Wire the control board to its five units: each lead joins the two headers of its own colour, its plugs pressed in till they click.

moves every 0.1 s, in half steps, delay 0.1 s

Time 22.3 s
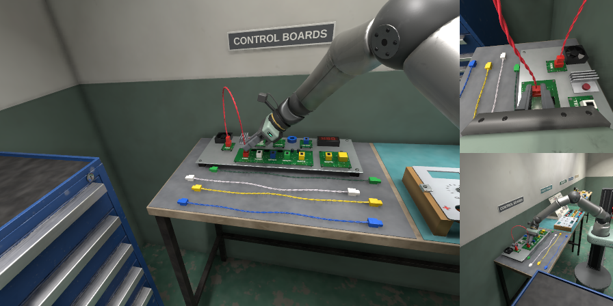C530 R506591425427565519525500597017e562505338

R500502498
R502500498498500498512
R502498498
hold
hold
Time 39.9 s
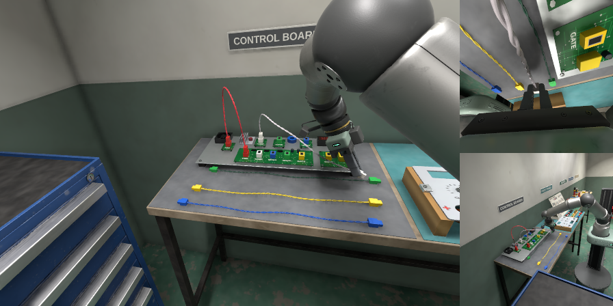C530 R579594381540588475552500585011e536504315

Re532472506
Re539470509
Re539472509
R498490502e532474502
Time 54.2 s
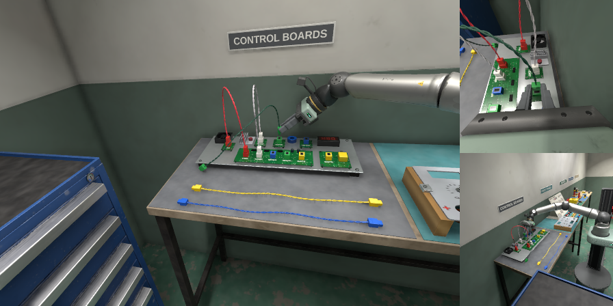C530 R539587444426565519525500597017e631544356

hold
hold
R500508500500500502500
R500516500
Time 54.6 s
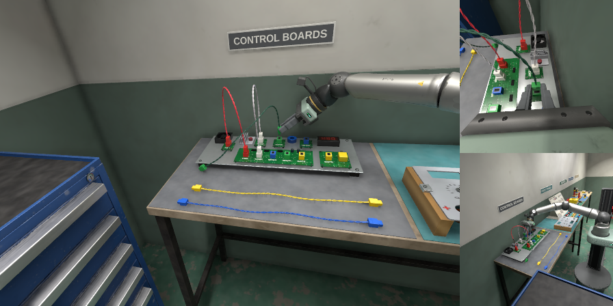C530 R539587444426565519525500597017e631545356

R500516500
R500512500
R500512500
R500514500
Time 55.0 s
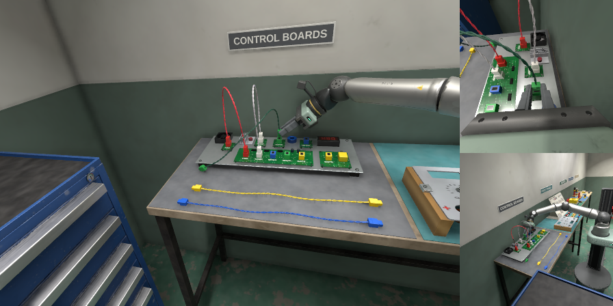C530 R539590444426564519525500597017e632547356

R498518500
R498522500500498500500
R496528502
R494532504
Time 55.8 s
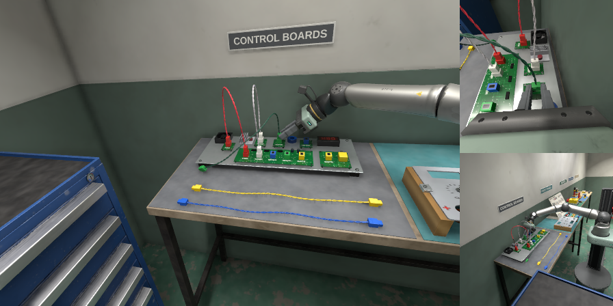C530 R539593443425563519525500597017e632550357

hold
hold
hold
R498514502
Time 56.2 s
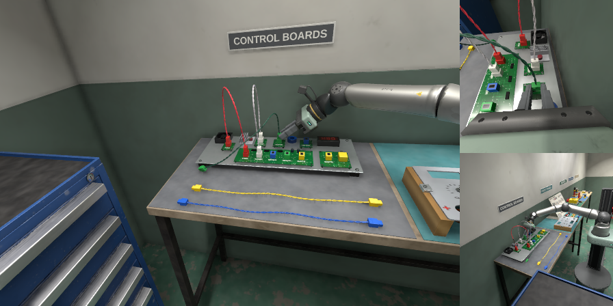C530 R539593443425563519525500597017e632550357

R500506502
R500502500
R500498500500502498512
hold
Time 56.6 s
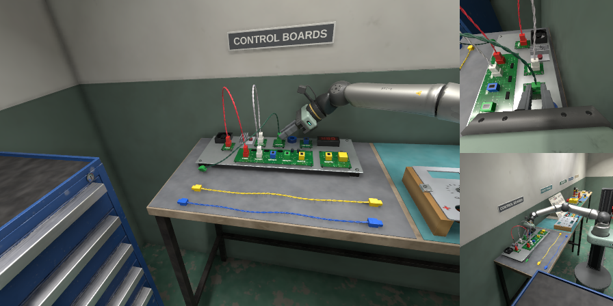C530 R539593443425564519525500597018e632549356

hold
hold
R502498500
R514484495
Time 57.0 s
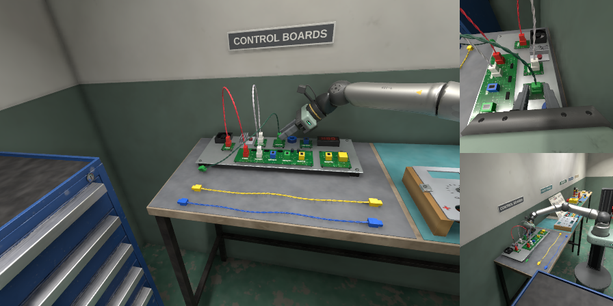C530 R539593443426564520525500597029e632548356

R525468488
R521458467496502500500
R506458446490508501500
R488460427478522500500
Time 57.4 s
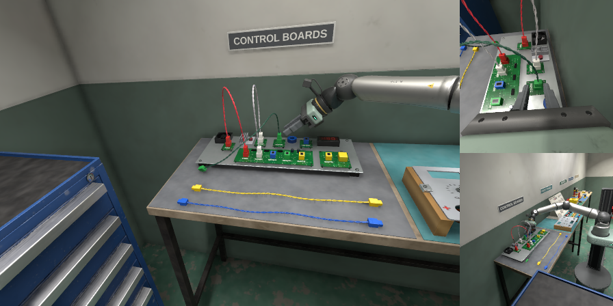C530 R543585438426564520527502596029e639541352

R474468418466536499491e517414463
R468476423458546499500e495406465
R469480433454552500500e478408468
R467482439454554500500e468414469
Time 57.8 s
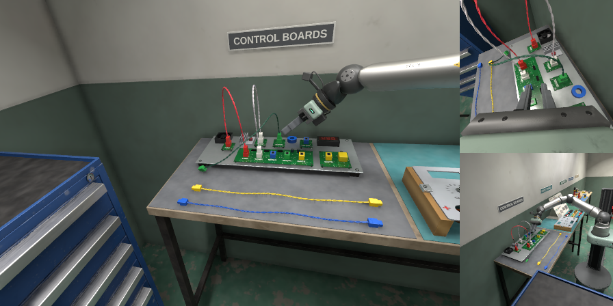C530 R537579421432570523554526580020e639520344

R466484443456556501500e460420471
R462484447458558503500e448418470
R458486447460560503500e440424469
R454488450462560503500e428428466
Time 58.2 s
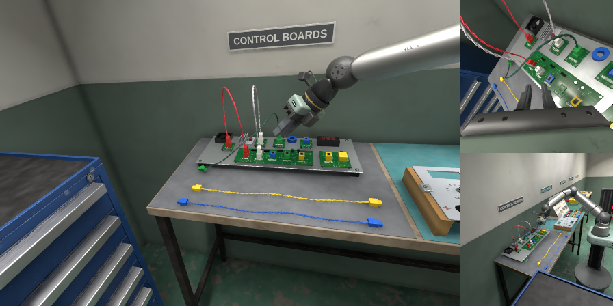C530 R529575409442577526580548538020e628502337

R451488456464562503500e424436468
R445490462466564503500e416444471
R440494469467564505500e414456477
R435498479469564508500e407468481
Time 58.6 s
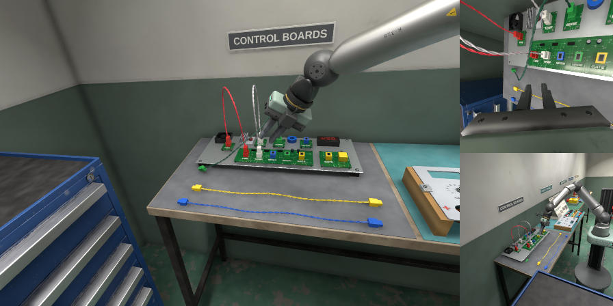C530 R519573400451582529584553490020e615492332

R435500491473566508500e401476480
R432502501477568508500
R433506507479568510500
R435510513481568513500
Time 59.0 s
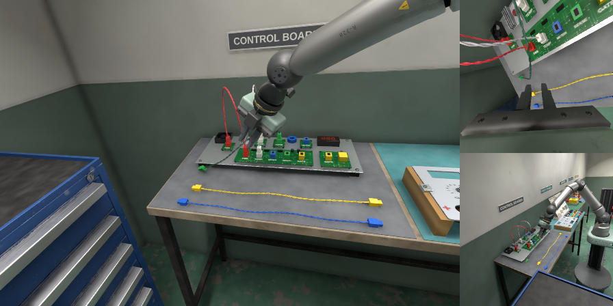C530 R504573398462586534562551441020e593487328

R434512519483568513500
R436514523485568513500
R438520527487568513500
R433528531489566515500
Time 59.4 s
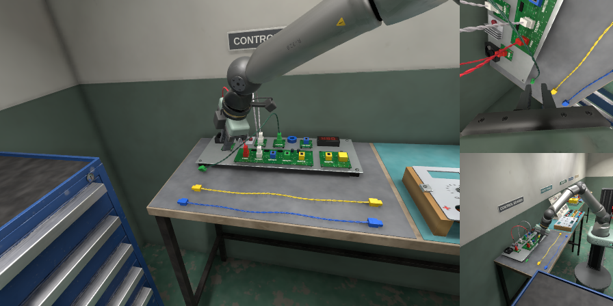C530 R490575402473588539518544412020e572490328

R429538535491562515500
R435552537493546511500
R445562534497528508500
R470558524500514504500
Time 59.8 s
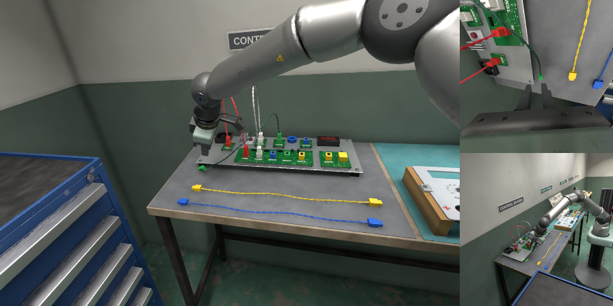C530 R474586411483589542471537412020e550508333

R489544511
R500522506
hold
hold
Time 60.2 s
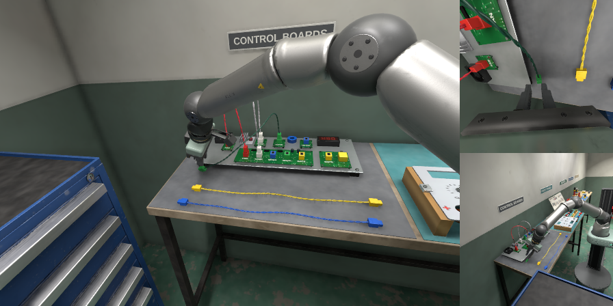C530 R471594413483589543467536413020e547512334

hold
R498510502500500498500
R498522504502500496500
R495530508502498494500
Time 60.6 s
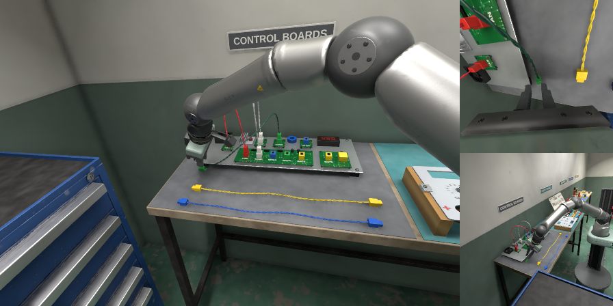C530 R471596414485589544468537413020e546514334

R497530508
R497528508
R498520506
R498512504
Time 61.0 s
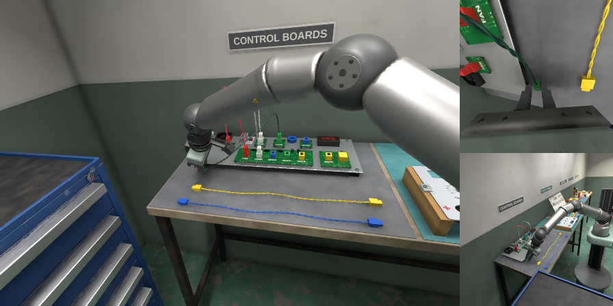C530 R470601415486589544469538413020e544517335

R500504502
hold
R502502500500500500480
hold
R500500500
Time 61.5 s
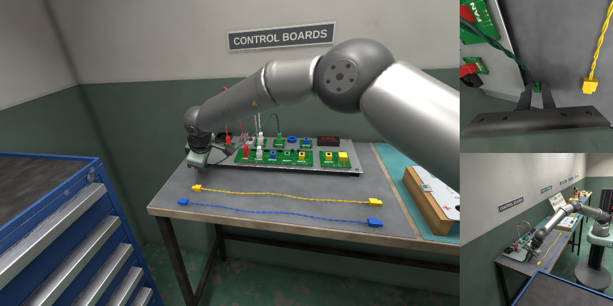C530 R470603415486589544469538413011e544519336

hold
R500498500
R502486498
R502472498
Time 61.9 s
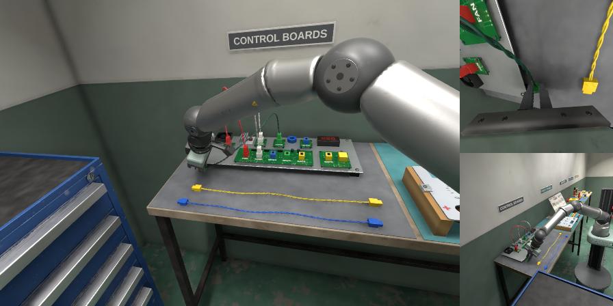C530 R470601415486589544469538413011e544518336

R504460498
R504458498
R504472498
hold
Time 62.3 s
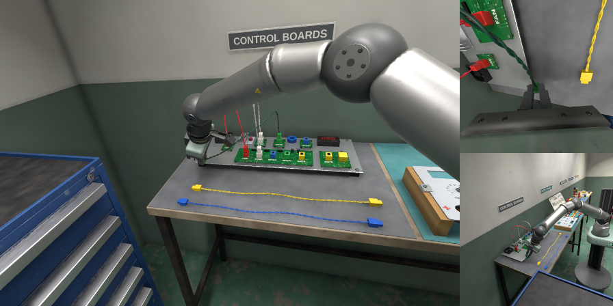C530 R471594415485589544469538413011e546515335

hold
hold
hold
R504482498
R514462495500498498500
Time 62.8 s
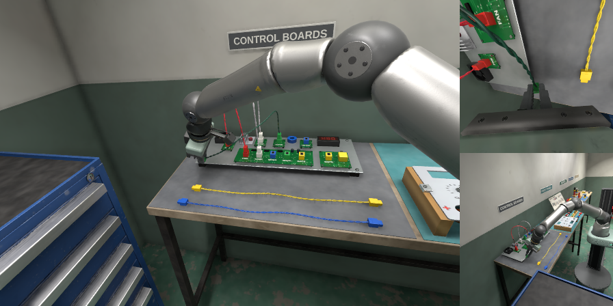C530 R471593415486589544469538413011e547513334

R537448489505490490500
R559448487507480483500
R567452485512468473500
R565462487515462465500
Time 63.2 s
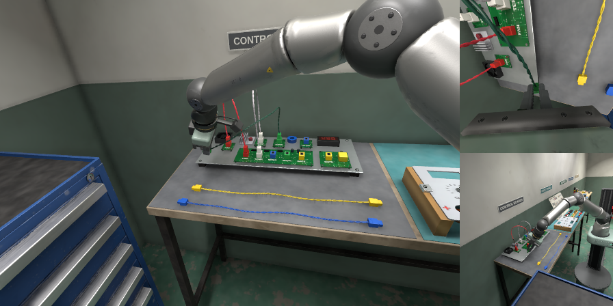C530 R481582413489588547483545412011e555501329

R563470491513460461500
R565476493511458461500
R565480495511460461500
R567480495511460459500
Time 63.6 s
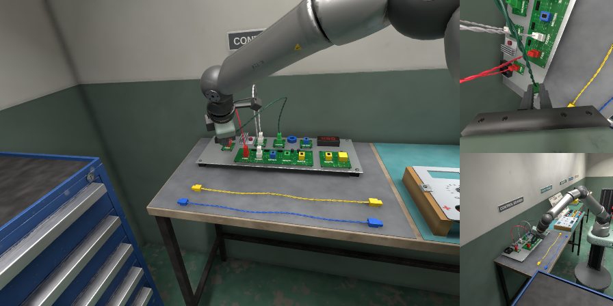C530 R495576410498585553526552419011e561492324

R568486497509460459500
R570488501507462458500
R570492503507462458500
R568494503505462456500
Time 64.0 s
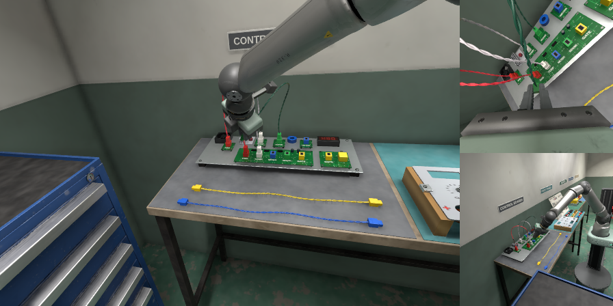C530 R509573410506580559560544433011e566487320

R570500507503462456500
R569506513503464456500
R573512518503466458500
R573522520501468460500
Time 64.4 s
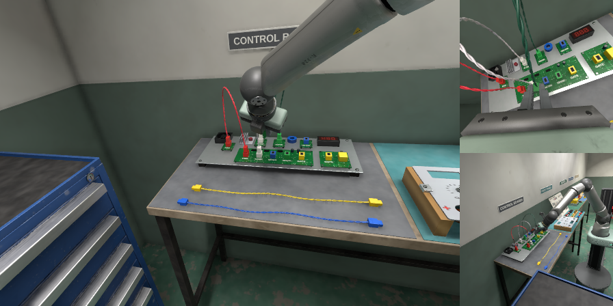C530 R526573412515574566590517460011e572483317

R565538521500478472500
R549548520501488484500
R529548512
R510540505
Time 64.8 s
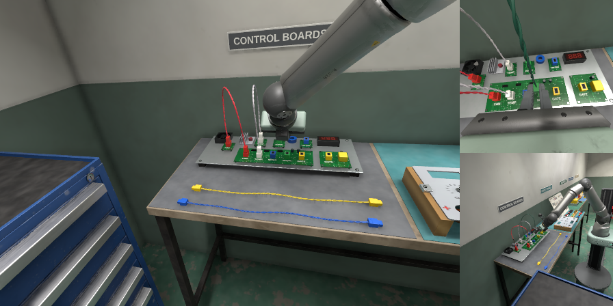C530 R538580416519571568597500474011e572484319

R500522500500500500500
hold
hold
hold
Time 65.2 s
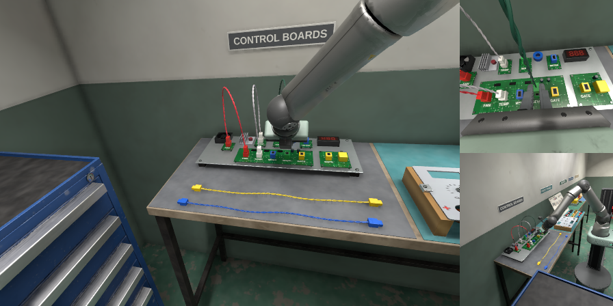C530 R540586416519570568597499474011e571486321

R500510500500500502500
R498522500
R498522500
R498514500
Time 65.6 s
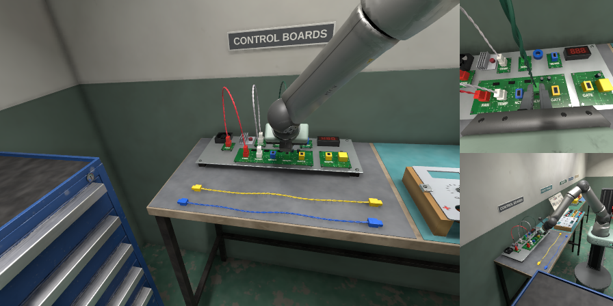C530 R540589416518571568597500474011e570487322

R500512500
R500514500
R498516500498498502500
R500522502
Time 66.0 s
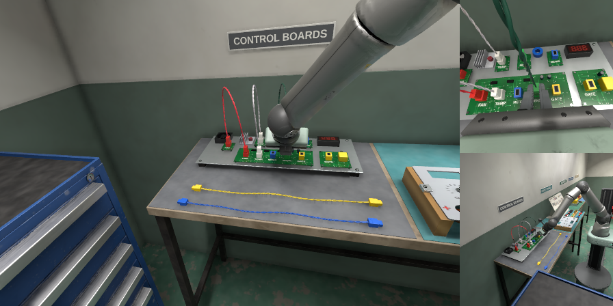C530 R540591416518570569597500474011e569488323

R500530504
R500534506498500500500
hold
hold
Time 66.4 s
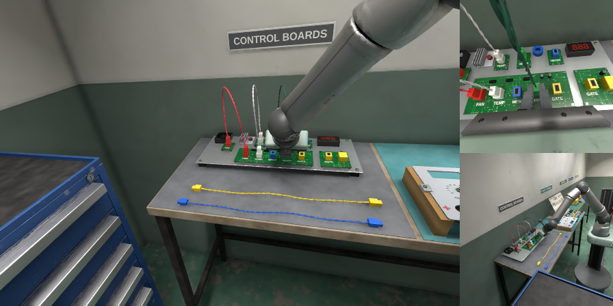C530 R540593416518570569597500474011e568489324

R500524506
hold
R500522506
R500514504
R500506502
R498502500
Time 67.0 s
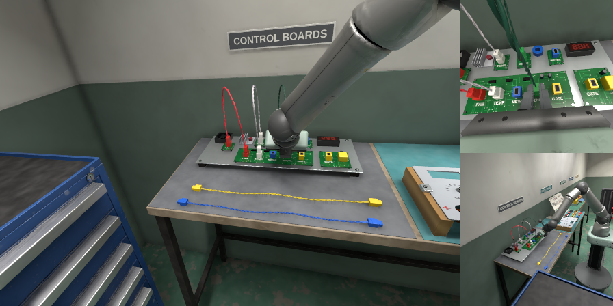C530 R540593416518570569597500474011e568489324

R498498500496500500512
R498498500498500500500
hold
hold
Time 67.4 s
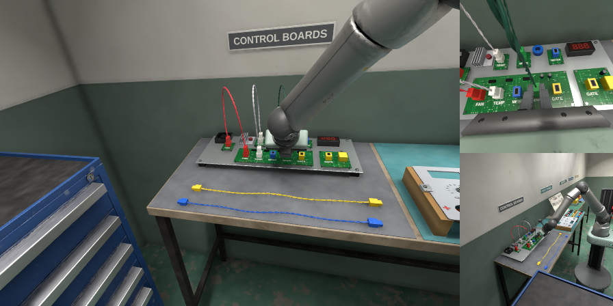C530 R540593416518571568597500474011e569489324

hold
hold
R500496498
R499486488
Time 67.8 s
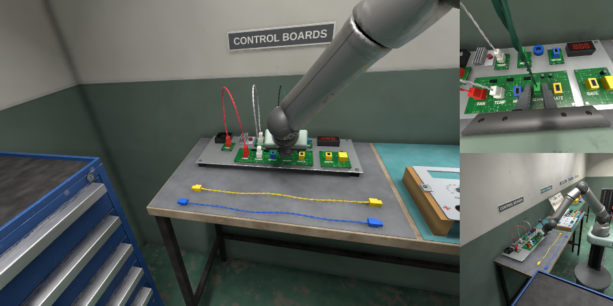C530 R539592416518571568597500475023e569489324

R498472474
R499458456496496496500
R505452440491492489500
R515458435482488477500
